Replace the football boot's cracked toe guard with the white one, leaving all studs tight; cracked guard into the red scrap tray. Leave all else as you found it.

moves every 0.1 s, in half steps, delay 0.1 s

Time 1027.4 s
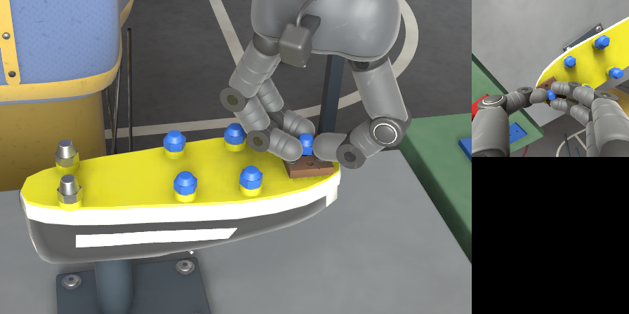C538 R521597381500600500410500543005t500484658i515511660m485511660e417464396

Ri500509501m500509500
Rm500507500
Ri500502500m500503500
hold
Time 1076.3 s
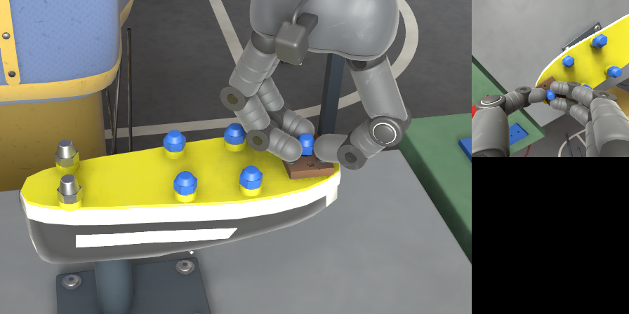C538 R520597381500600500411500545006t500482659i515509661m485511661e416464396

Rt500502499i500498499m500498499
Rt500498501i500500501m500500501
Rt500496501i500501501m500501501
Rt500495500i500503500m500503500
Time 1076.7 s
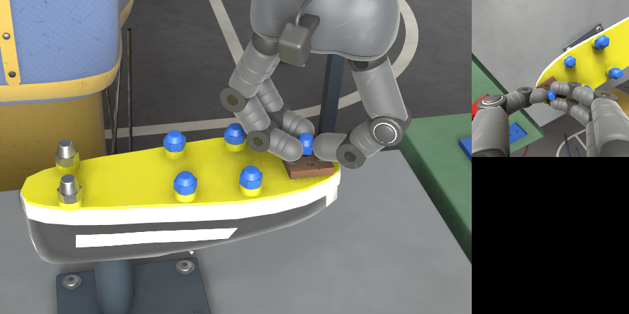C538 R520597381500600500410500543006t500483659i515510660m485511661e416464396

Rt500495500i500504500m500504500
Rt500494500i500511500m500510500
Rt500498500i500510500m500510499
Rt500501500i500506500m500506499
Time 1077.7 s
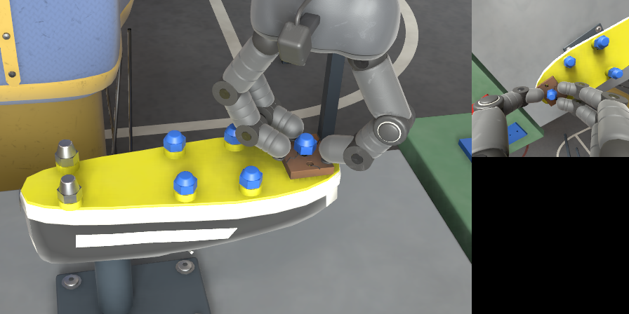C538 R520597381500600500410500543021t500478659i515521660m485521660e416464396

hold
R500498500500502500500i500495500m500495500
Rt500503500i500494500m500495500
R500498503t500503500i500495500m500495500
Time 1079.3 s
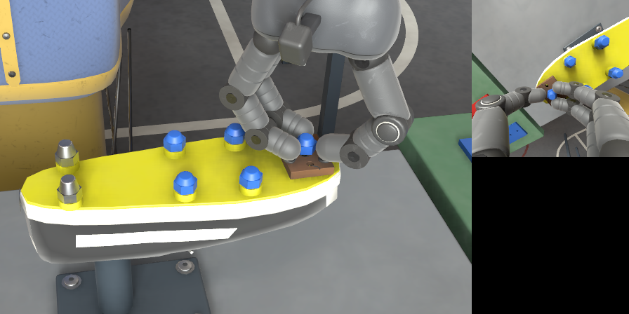C538 R521597381500600500410500543011t500480659i515514660m485513661e416464396

Rt500498500m500510499
Ri500505500m500506499
Rm500501499
Rm500499500
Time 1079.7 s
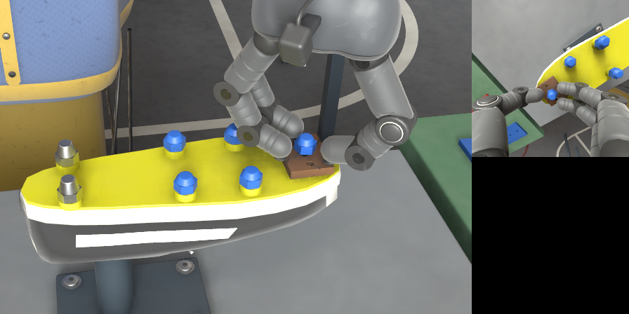C538 R521597381500600500410500543021t500478659i515521660m485521660e416464396

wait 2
R499498502500502500500
R499498502500504500500t500505500i500495500m500495500
hold
Ri500495500m500495500
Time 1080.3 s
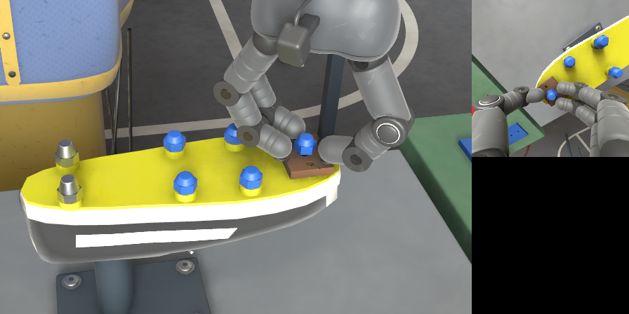C538 R520597380500600500411500545016t500480659i515519660m485519660e416464396

Rt500503500i500495500m500495500
Rt500503500i500495500m500495500
Rt500503500i500495500m500495500
Rt500499500i500495500m500495500
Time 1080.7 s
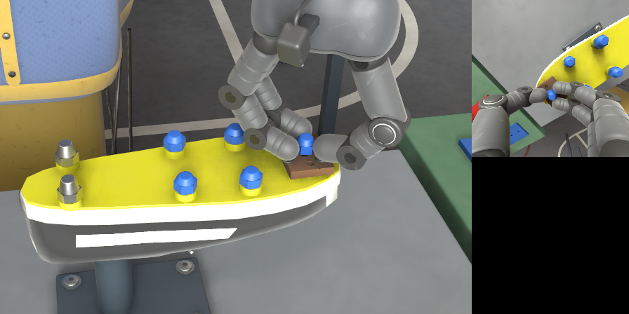C538 R521597381500600500411500545007t500484659i515513660m485514660e416464396

Ri500494500m500494500
Rt500501499i500499499m500499499
R500500503497498500500t500504498i500499498m500498498
R502500501497496500500t500506497i500499497m500498497
R500498503500496500500t500502499i500499499m500498499
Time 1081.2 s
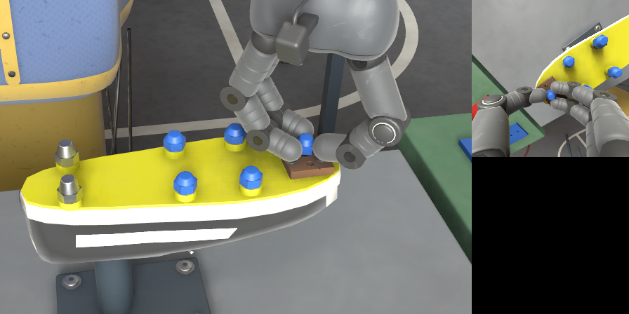C538 R520597381500600499410500544004t500484658i515510660m485511660e417464397

Rt500498501i500499501m500500501
Rt500496501i500501501m500501501
Rt500496501i500502501m500503501
Rt500495500i500504500m500504500
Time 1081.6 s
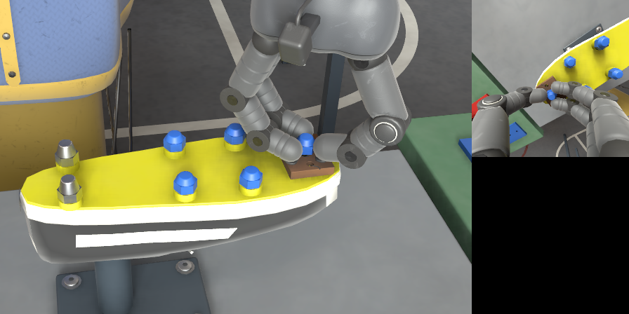C538 R520597381500600500409500543007t500482659i515511661m485512661e416464396

Rt500493500i500511500m500510500
Rt500497499i500511499m500510499
Rt500500499i500507499m500509499
Rt500502500i500502500m500503500
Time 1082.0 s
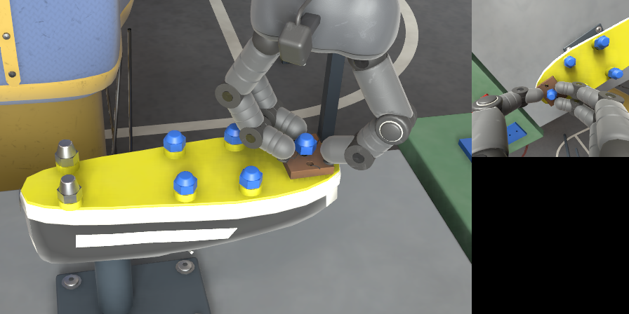C538 R520597381500600500409500543021t500476659i515519660m485520661e416464396

Rm500499500
Ri500499500m500497500
R502498501500502500500
R502498501500504500500
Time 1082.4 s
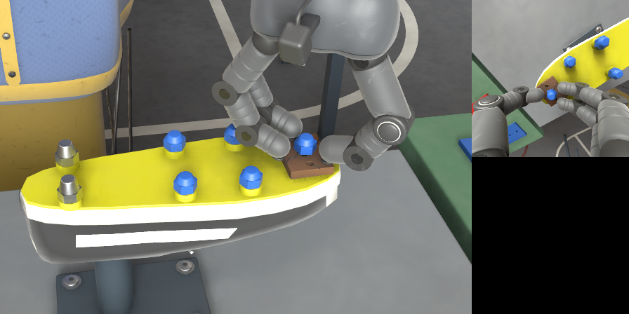C538 R520597381500600500410500543021t500478659i515521660m485522660e416464396

R500498503500506500500t500504500i500495500m500495500
hold
R499498502t500504500i500495500m500495500
Rt500504500i500495500m500495500
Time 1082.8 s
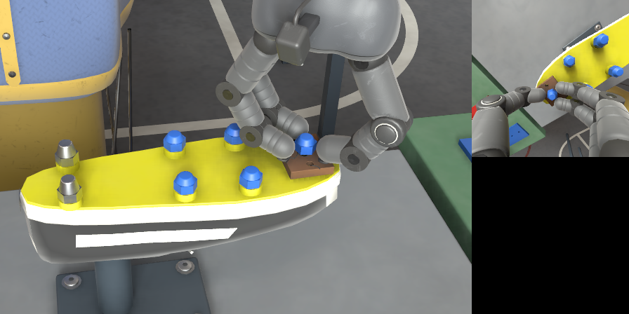C538 R521597381500600500411500545013t500481659i515517660m485517660e416464396

Ri500495500m500495500
Rt500504500i500495500m500495500
Rt500499500i500495500m500495500
Ri500498500m500495500
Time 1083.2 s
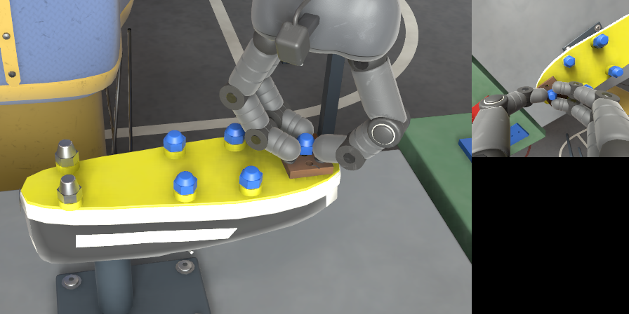C538 R521597381500600500411500545005t500484659i515511661m485512661e416464396

R500498503500498500500t500500499m500497499
R502498501500496500500t500504498i500499499m500499499
R502498501500496500500t500506497i500497498m500498498
R502498501500496500500t500502499i500499499m500499499
Rt500498500i500500501m500499500
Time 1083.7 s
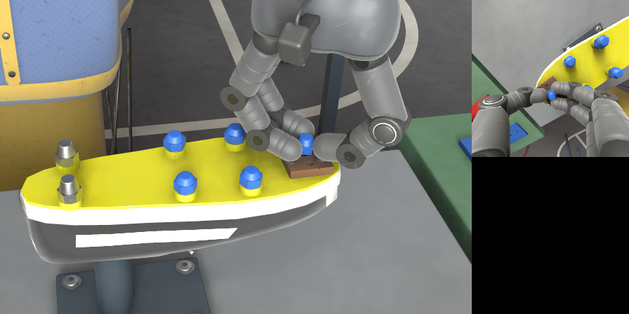C538 R521597381500600500410500543004t500485658i515511660m485512661e416464396

Rt500496501i500502501m500501501
Rt500495500i500503500m500502500
Rt500495501i500504500m500504500
Rt500494500i500509499m500509499
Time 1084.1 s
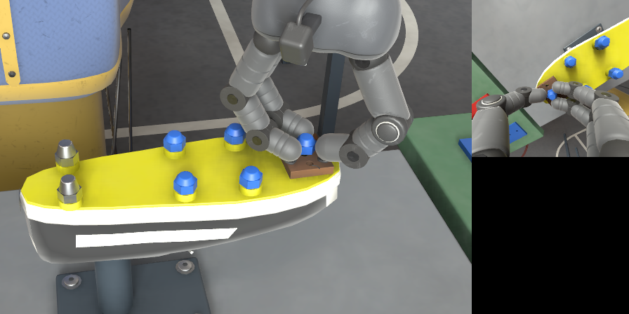C538 R521597381500600500409500543009t500481659i515512661m485513661e416464396

Rt500498500i500509499m500510499
Ri500505499m500507499
Rm500501500
hold
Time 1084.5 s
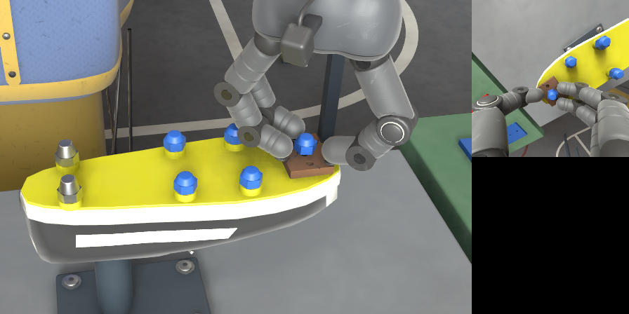C538 R521597380500600500410500543021t500478659i515521660m485522660e417464396

hold
R498498503500504500500
R498498503500506500500t500505500i500496500m500496500
Rt500506500i500495500m500495500
R499498502500502500500m500495500
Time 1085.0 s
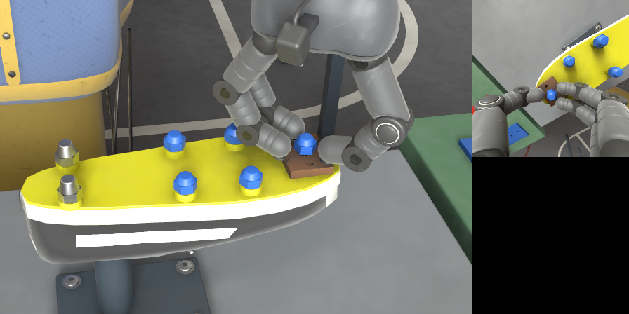C538 R520597381500600500411500545017t500480659i515519660m485519660e416464396

Rt500504500i500495500m500495500
Rt500500499i500495500m500495500
Rt500498500m500495500
R500498503i500495500m500495499
